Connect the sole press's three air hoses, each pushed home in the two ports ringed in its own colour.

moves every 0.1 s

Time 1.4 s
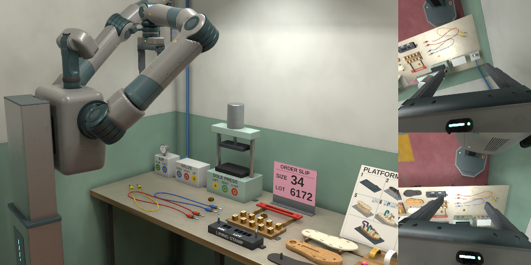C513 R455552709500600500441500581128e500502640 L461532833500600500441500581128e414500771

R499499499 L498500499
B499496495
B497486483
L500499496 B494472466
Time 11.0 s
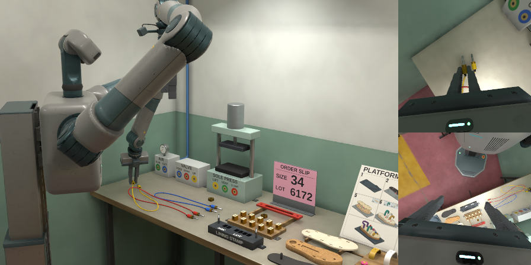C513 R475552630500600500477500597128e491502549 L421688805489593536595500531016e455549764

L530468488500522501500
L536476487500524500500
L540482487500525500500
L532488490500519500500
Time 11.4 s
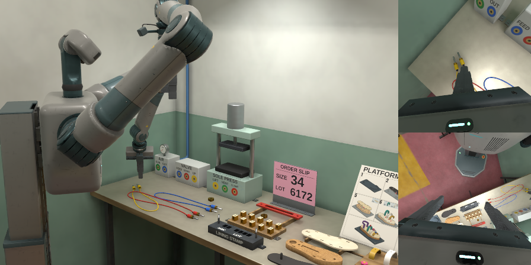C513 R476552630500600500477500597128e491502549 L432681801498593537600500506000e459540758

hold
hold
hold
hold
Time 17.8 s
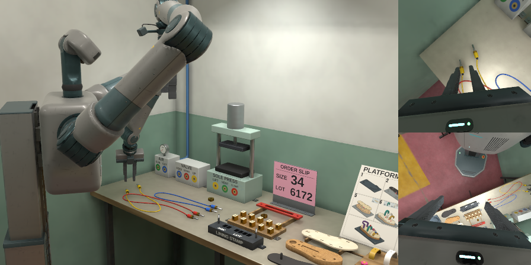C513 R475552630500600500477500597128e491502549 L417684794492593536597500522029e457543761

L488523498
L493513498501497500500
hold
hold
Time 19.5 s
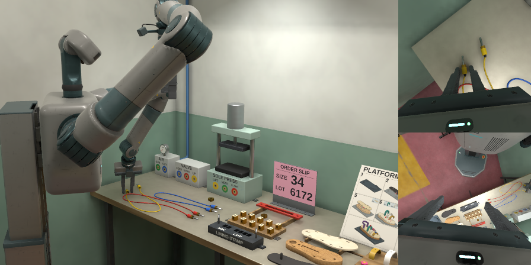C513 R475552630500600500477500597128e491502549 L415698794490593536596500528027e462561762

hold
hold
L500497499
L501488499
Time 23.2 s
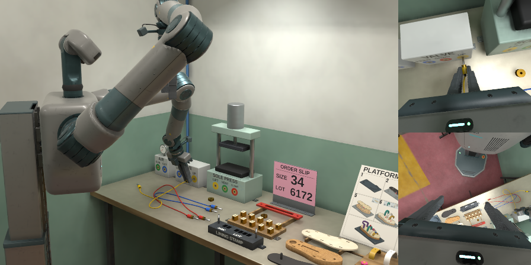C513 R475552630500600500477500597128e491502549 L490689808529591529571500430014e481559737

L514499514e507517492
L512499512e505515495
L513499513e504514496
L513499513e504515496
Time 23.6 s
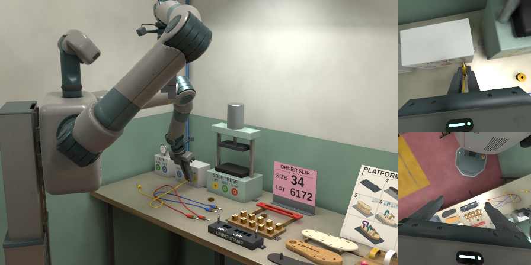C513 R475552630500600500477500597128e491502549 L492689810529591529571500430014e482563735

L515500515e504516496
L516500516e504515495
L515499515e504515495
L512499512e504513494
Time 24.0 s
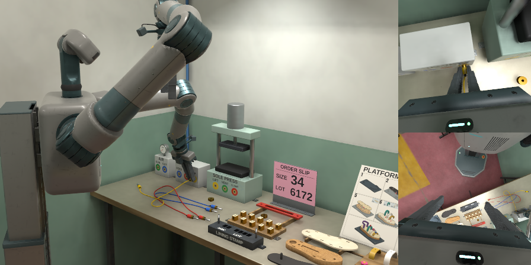C513 R475552629500600500477500597128e491502549 L494689812528592528571500430014e483567734

L510499510e505514492
L506499506e506513490
L503499503e508514485
L500499499e508512484
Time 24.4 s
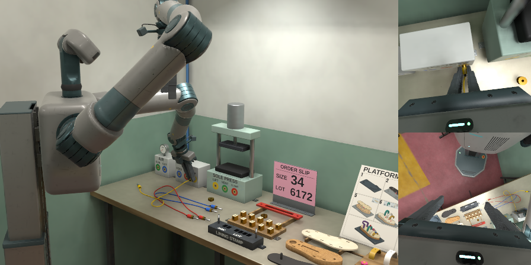C513 R476552630500600500477500597128e491502549 L494689812528592528572500430014e485570731

L499499498e507513486
L498499497e506512487
Le504512492
hold
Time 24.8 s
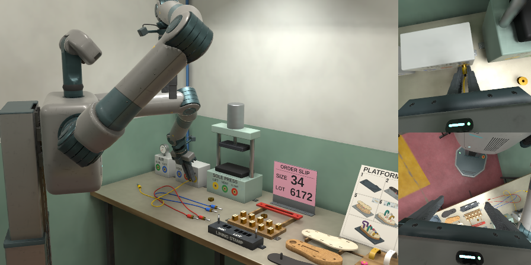C513 R476552631500600500477500597128e491502549 L494689812529591530572500430014e487573727

hold
hold
hold
L498499497501500500515
hold
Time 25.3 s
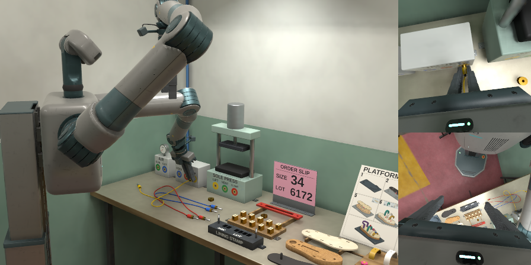C513 R476552630500600500477500597128e491502549 L494689811529591530572500430026e487574727

hold
L499498499
L496492498
L490482496500499500500
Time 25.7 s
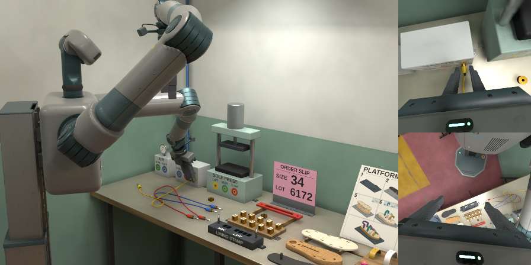C513 R475552630500600500477500597128e491502549 L494689811529591530572501430029e488574726

L480473493500494500500
L470471492499487500500
L463474492499480500500
L457480494499476500500
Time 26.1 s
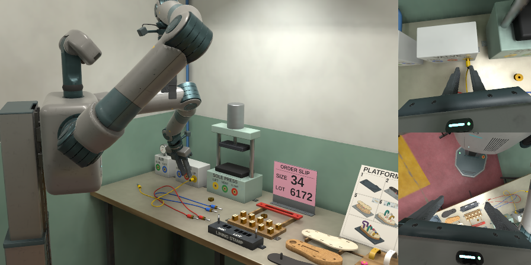C513 R475552630500600500477500597128e491502549 L486681809526591533578500438029e488566724

L454485495499475501500
L451489497499474501500
L449493498499474501500
L447495498499474500500
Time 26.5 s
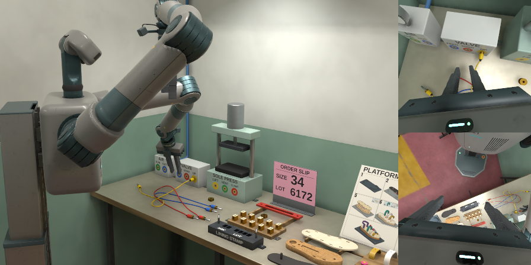C513 R476552630500600500477500597128e491502549 L472677808516591538592500461029e487560724

L445498499499474500500
L444501499499473500500
L444503500499473501500
L444505501499474501500
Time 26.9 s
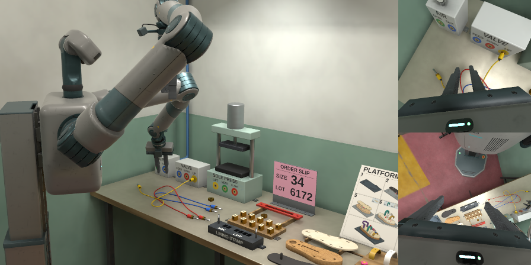C513 R475552630500600500477500597128e491502549 L456678808505592539599499489029e485558729

L445507501499474501500
L446510502499474500500
L450513502499474500500e483501531
L454516502499476500500e481504533
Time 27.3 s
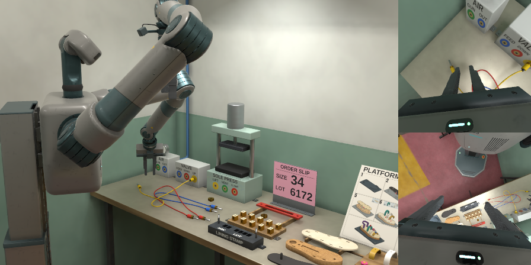C513 R475552630500600500477500597128e491502549 L439681809494592538599500516029e480557738

L461519501499479500500e485509527
L469522501499485500500
L478520500499490500500
L487514500
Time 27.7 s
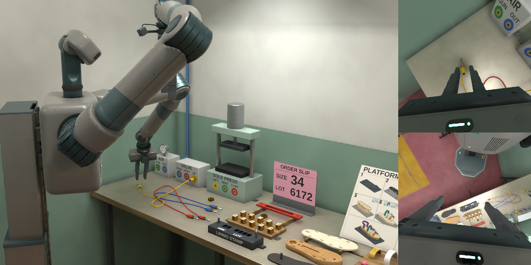C513 R475552630500600500477500597128e491502549 L429687810487593535594500535029e476561745

L494507499500498500500
hold
hold
hold
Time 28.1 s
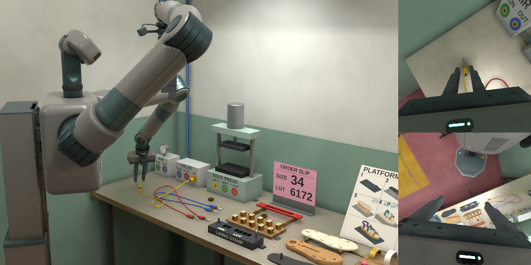C513 R475552630500600500477500597128e491502549 L427689810486593535593500537029e476563746

hold
L499509498
L499518498
L500524498
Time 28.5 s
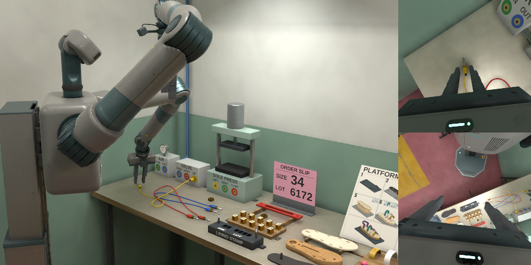C513 R475552630500600500477500597128e491502549 L427693810486593535593500536029e476565746

L500523499
L500516498
L499509498
hold
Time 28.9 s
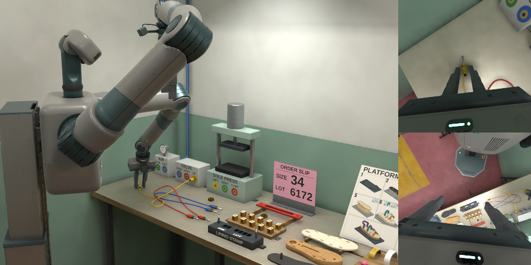C513 R476552630500600500477500597128e491502549 L428698810486593535593500536029e476571746

hold
hold
L499499499500500500471
hold
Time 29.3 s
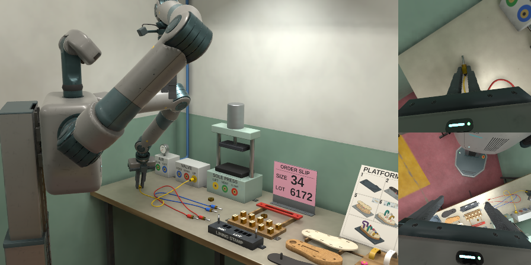C513 R475552630500600500477500597128e491502549 L428698810486593535593500536014e476572746

hold
hold
L500497499
L501489498
L503477496
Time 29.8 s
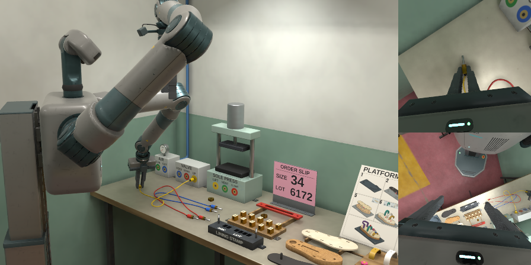C513 R476552630500600500477500597128e491502549 L428697810486593535593500536014e476571746

L511464490500505500500e509471482
L521457482500510500500e516467469
L531458475500517500500e523474456
L538464470501521500500e525480450
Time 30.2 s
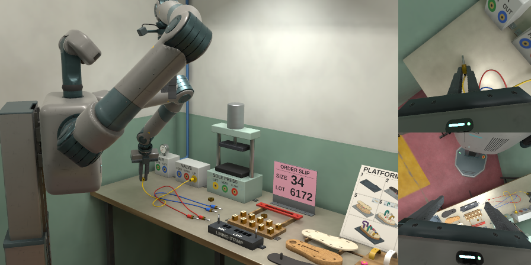C513 R475552630500600500477500597128e491502549 L434685805490593536597500526014e480562739

L545473468501524500500e526488445
L550480466500525500500e524492444
L556485465500526500500e521495444
L559489465500526500500e519496444
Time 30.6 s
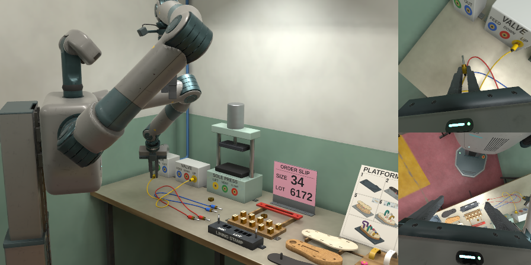C513 R476552630500600500477500597128e491502549 L450679795500593538600500499014e488559722

L563493465500526499500e516499446
L564496466500526499500
L566499467500526499500
L568501469500526500500
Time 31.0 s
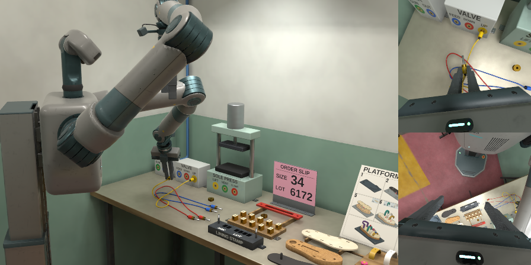C513 R476552630500600500477500597128e491502549 L470678784511592537596500472014e492559706

L569504472500526500500
L569506476500526500500
L568510480500526499500
L567513485500526499500
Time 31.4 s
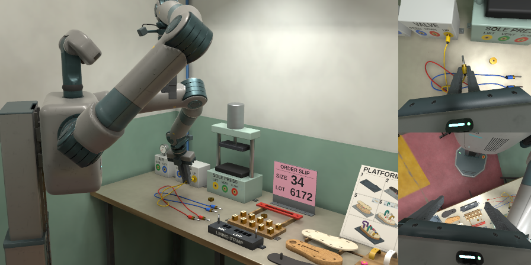C513 R476552630500600500477500597128e491502549 L489680778518593533586501450014e494560695

L563516492500523499500
L557519499500519499500
L546519505500513499500
L534517508
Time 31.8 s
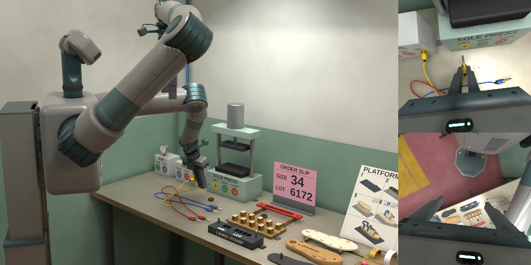C513 R476552630500600500477500597128e491502549 L509686777526593528573500431014e495565695

L520512508
L511507505
hold
hold
